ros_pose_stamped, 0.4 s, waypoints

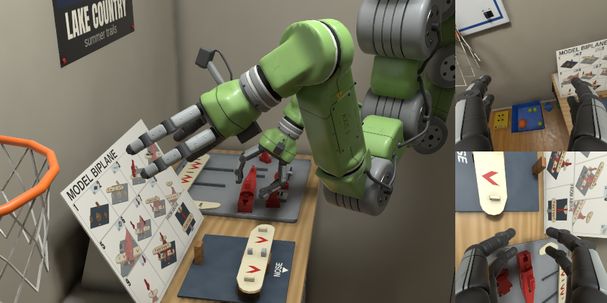R 412 29 120, 46 32 -83, 83 17 53, 49, tips 18 -33 146, 18 33 146, -18 33 147, -18 -33 147. L 338 545 410, 79 21 -58, 8 -97 -24, 126, tips 18 74 147, 18 -74 147, -18 -74 147, -18 74 147. Base. Camera -54 1204 715, 38 -85 -37, -91 -40 -2
right_pose: {position: {x: 0.4124, y: 0.0295, z: 0.1198}, orientation: {x: 0.582, y: 0.759, z: 0.279, w: 0.091}}
right_gripper: {position: 0.0492}
right_thumb: {thumb_x: 0.0183, thumb_y: -0.0326, thumb_z: 0.1464}
right_index: {index_x: 0.0184, index_y: 0.0326, index_z: 0.1465}
right_middle: {middle_x: -0.0184, middle_y: 0.0326, middle_z: 0.1466}
right_ring: {ring_x: -0.0184, ring_y: -0.0325, ring_z: 0.1465}
left_pose: {position: {x: 0.3378, y: 0.5450, z: 0.4098}, orientation: {x: -0.890, y: 0.015, z: -0.439, w: 0.125}}
left_gripper: {position: 0.1261}
left_thumb: {thumb_x: 0.0184, thumb_y: 0.0740, thumb_z: 0.1466}
left_index: {index_x: 0.0184, index_y: -0.0741, index_z: 0.1465}
left_middle: {middle_x: -0.0184, middle_y: -0.0741, middle_z: 0.1465}
left_ring: {ring_x: -0.0184, ring_y: 0.0741, ring_z: 0.1465}
base: {forward: 0.0000, left: 0.0000, turn_left: 0.000}

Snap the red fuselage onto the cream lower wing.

right_pose: {position: {x: 0.4569, y: -0.0711, z: 0.1098}, orientation: {x: 0.602, y: 0.788, z: 0.029, w: 0.126}}
right_gripper: {position: 0.0499}
right_thumb: {thumb_x: 0.0183, thumb_y: -0.0329, thumb_z: 0.1465}
right_index: {index_x: 0.0184, index_y: 0.0332, index_z: 0.1464}
right_middle: {middle_x: -0.0184, middle_y: 0.0332, middle_z: 0.1465}
right_ring: {ring_x: -0.0184, ring_y: -0.0329, ring_z: 0.1465}
base: {forward: -0.0002, left: -0.0001, turn_left: 0.000}
